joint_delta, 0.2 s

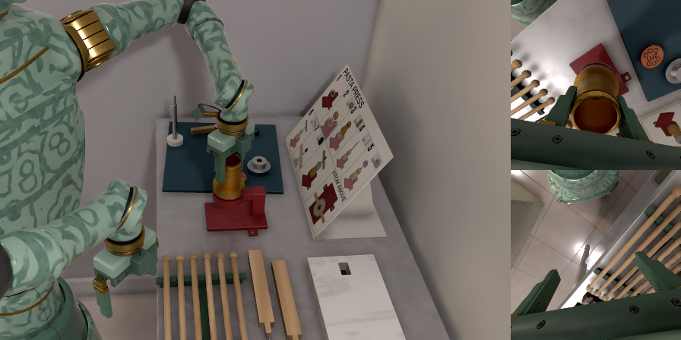R joints 95 8 -110 107 109 -84 124, 348 15 149, 0 0 -100, 0 100 0, 110. L joints -47 86 31 128 102 -90 58, 301 408 151, 0 -1 -100, 10 100 -1, 55. Torso joints 382. Base. Camera 883 -502 1039, -38 67 -63, 84 54 7

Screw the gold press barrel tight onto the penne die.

L514501485501496498225490 B500500500
